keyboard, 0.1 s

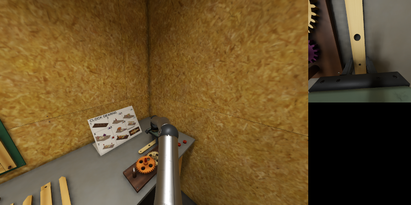R 7 657 761, 0 100 0, -71 0 71, 35. Base. Camera 670, 0 34 94, 100 0 0

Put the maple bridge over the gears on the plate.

> r15 s6 x10
